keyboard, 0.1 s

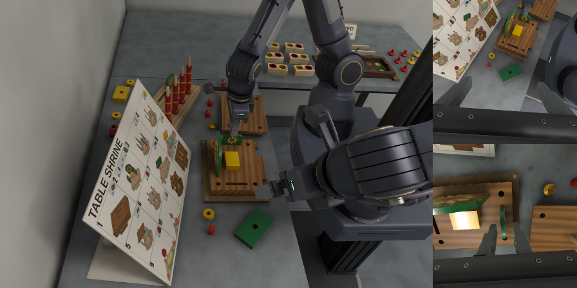R 117 687 731, 0 100 1, -9 -1 100, 26. L 177 462 359, -20 85 49, 93 0 37, 110. Base. Camera 1587, 7 72 69, 100 -10 0

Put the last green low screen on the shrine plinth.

R> a7 r18 w10 q3
